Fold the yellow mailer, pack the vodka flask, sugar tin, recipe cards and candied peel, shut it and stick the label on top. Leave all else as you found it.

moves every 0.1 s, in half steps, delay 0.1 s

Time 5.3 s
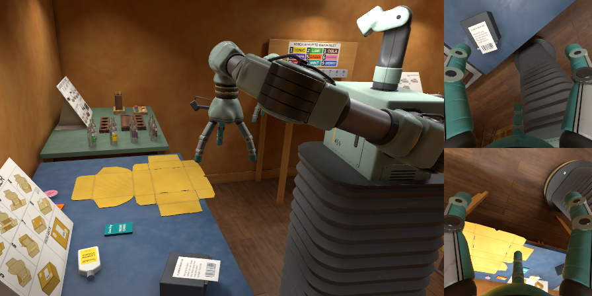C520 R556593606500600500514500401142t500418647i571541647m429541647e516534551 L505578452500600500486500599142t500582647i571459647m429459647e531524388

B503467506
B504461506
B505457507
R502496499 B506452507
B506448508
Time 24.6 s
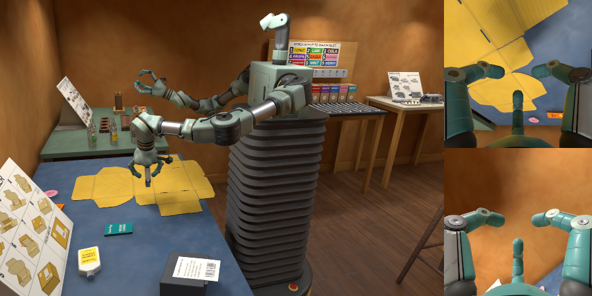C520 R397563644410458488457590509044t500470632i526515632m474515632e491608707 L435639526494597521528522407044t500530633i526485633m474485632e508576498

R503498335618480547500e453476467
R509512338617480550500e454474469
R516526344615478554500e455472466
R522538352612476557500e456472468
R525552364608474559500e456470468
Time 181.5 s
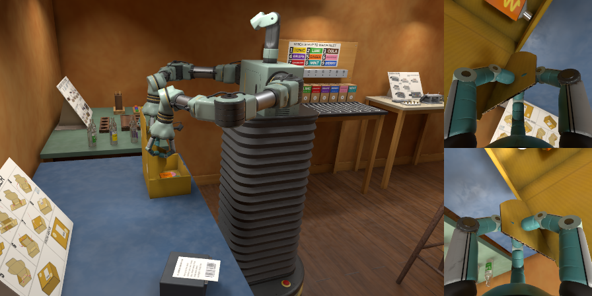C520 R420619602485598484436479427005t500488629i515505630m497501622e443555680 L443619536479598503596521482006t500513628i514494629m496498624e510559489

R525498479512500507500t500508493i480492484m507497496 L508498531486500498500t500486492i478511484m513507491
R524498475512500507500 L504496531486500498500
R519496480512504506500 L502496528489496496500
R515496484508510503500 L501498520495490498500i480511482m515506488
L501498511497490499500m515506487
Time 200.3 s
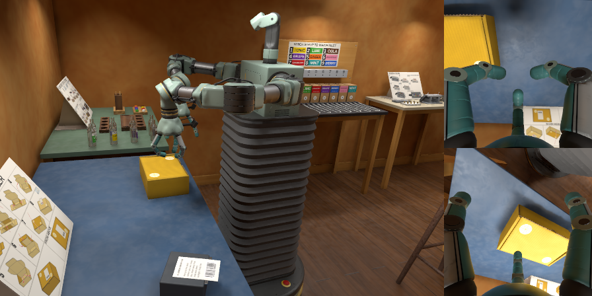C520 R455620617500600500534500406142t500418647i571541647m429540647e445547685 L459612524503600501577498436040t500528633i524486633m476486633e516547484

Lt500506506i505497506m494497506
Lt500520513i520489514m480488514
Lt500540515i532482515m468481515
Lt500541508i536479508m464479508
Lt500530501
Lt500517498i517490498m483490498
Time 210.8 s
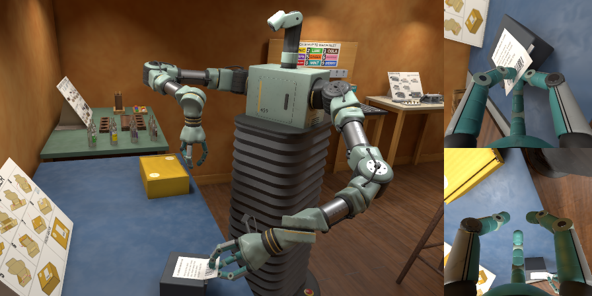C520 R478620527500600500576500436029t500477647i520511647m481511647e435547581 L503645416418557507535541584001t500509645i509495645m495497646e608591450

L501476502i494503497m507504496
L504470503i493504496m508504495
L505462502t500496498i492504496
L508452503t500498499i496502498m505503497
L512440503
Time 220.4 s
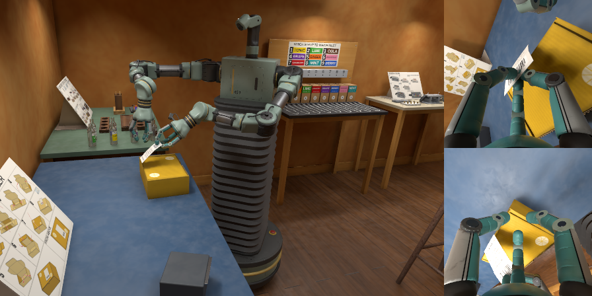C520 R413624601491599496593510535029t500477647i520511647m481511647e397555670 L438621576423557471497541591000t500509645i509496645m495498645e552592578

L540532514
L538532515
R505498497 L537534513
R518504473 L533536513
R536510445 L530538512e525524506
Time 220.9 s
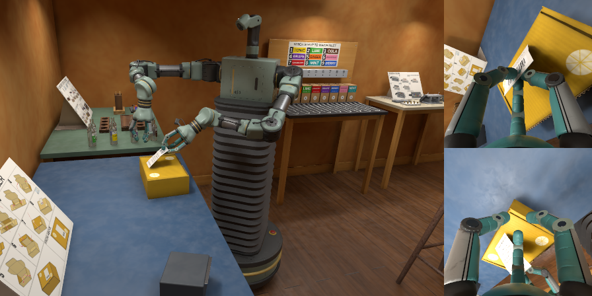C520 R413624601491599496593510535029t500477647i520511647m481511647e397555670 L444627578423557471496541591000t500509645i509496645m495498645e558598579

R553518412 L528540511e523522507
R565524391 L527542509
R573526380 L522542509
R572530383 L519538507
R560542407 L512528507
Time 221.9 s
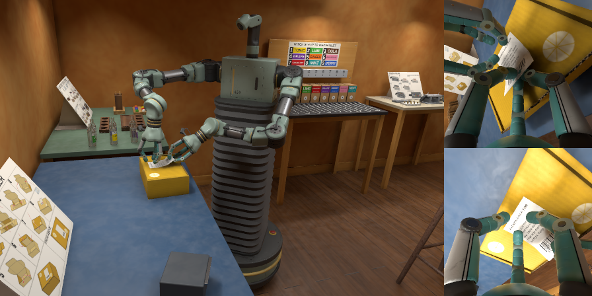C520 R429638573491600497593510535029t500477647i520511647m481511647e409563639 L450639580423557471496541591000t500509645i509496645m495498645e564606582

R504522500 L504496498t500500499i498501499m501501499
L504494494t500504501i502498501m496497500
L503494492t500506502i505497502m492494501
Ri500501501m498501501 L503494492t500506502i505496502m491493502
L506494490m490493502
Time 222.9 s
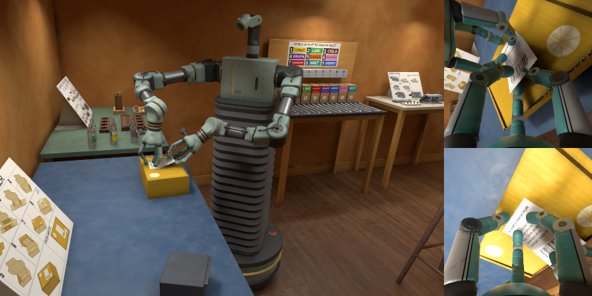C520 R430641572491600496593510535029t500477647i520511646m481511646e410565638 L451638579423557471496541591020t500518647i514492647m482489647e565605581

Rm497502502 L532496516m504503499
L541496520t500498499e531504492
R500508504 L533498513t500498499e525502492
Ri502501502 L521498507t500498499m501501500e514498493
Le505498497
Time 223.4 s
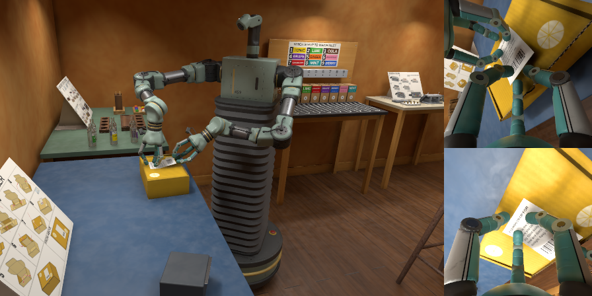C520 R430641572491600496593510535029t500477647i519511646m481511646e410565638 L457638581423557471496541591018t500518647i514492647m486491647e570607580

Rm497502502 Lt500499500
hold
Ri503501501m497502501
hold
Rm496502501
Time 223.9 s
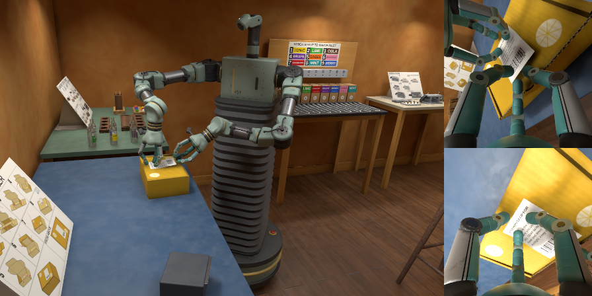C520 R430641572491600496593510535029t500477647i519512646m481512647e410565638 L457638581423557471496541591016t500516647i514492647m486492647e570607580

Ri504501502 L500498500
hold
L500500500
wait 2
Ri505501502 L501498502
hold
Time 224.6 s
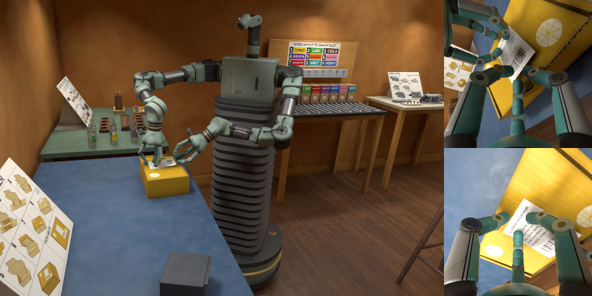C520 R430641572491600496593510535029t500477647i519512646m480512646e409565638 L457638581423557471496541591016t500516647i514492647m486492647e570607580

Rm496501502
L510490506t500508500i507496500m493496500
L526476512t500509500i508495500m492496500
R500500504i506501503 L544458521
R500488504 L560444529
R516482510503500496500m495501503 L567438532
R545486520506500486500m496501502 L565436533e537484480
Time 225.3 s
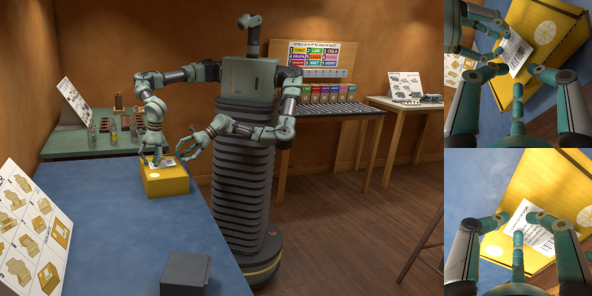C520 R430640572491600496593510535030t500477647i519512647m480512647e409565638 L462634583423557471496541591033t500525647i521488647m479488647e574607579

R559496525507500481500i502500500m501500500 L553448528
R550510520506500484500i497499498m503499498 L536466520
R528518513i496499498m504499498
hold
R505500502 L503496501
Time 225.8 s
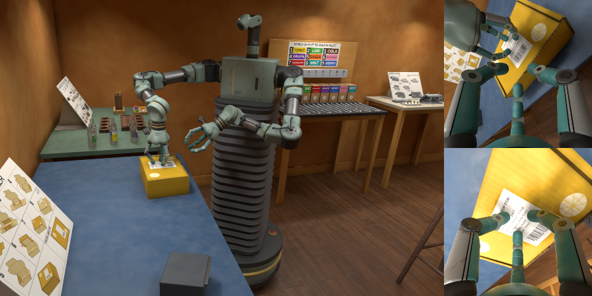C520 R437641576499600500594501535032t500477647i522512647m479512647e409566638 L471626588423557471496541591034t500525647i522487647m478488647e579605577

R505486502i498500500
R522480509
R554482521
R568496527
R558514523
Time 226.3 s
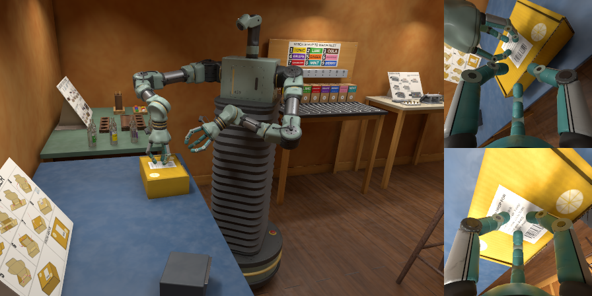C520 R439639576500600500594500535030t500477647i520511647m480512647e409565638 L471626588423557471496541591034t500525647i522487647m478488647e579605577

R534522515
hold
R505500502
R505484502
R502458504i501501500
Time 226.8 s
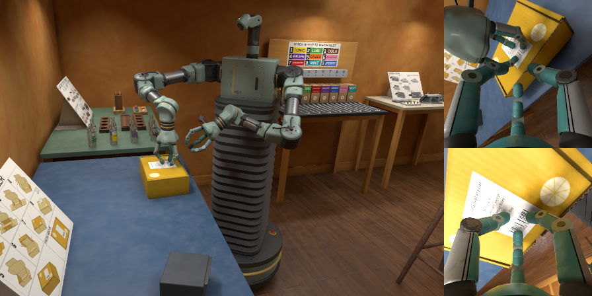C520 R446641579499600499594501535029t500477647i520511647m480512647e410566637 L471625588423557471496541591034t500525647i522487647m478488647e579605577

R499426507
R487408528
R470412561
R454424593
R439436614
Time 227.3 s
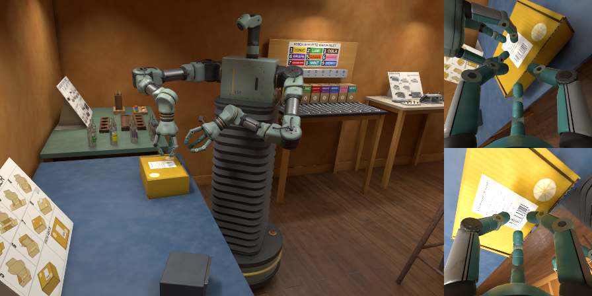C520 R445630582500600499594500535030t500477647i520512647m480512647e407559641 L471625588423557471496541591034t500525647i522487647m478488647e579605577

R439444618
R443450612i499500500
R454460593
R465468570
R480480545
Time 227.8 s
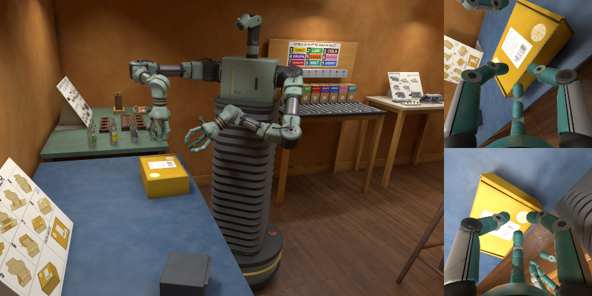C520 R434620602500600499594500535030t500477647i520512647m480512647e399554663 L471625588423557471497541591034t500525647i522487647m478488647e579605577

R490486525
hold
hold
R502498504
hold
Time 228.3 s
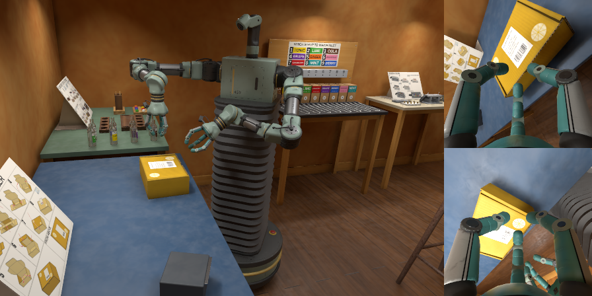C520 R431618608500600500594500535030t500477647i520512647m480512647e397553669 L471626588423557471496541591034t500525647i522487647m478488647e579605577

hold
hold
hold
L504496503
hold
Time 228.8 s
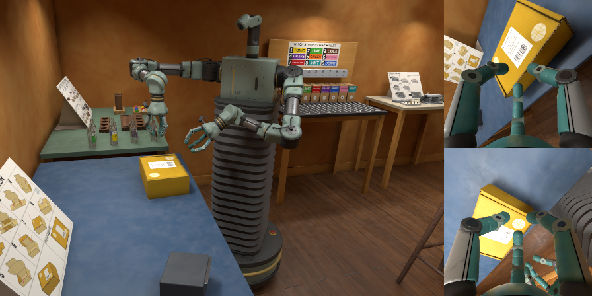C520 R431618608500600500594500535030t500477647i520512647m480512647e397553670 L471625588423557471496541591034t500525647i522487647m478488647e579605577

hold
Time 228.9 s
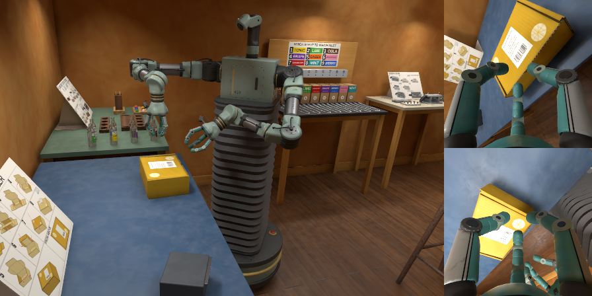C520 R431618608500600500594500535030t500477647i520512647m480512647e397553670 L471625588423557471496541591034t500525647i522487647m478488647e579605577

hold
hold
hold
hold
hold
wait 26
done
